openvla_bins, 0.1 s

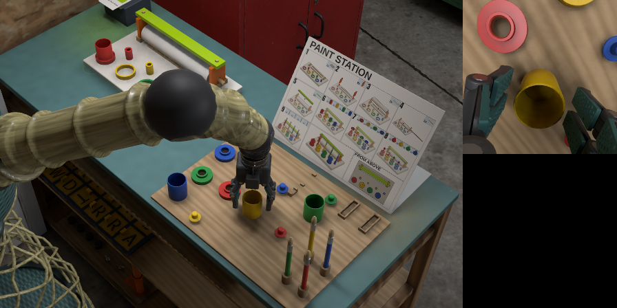R 53 111 1728, 0 68 74, 100 7 -6, 70. Base. Camera 1407, 0 -68 -73

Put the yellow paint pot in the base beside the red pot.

128 128 128 128 128 128 67 128 128 128
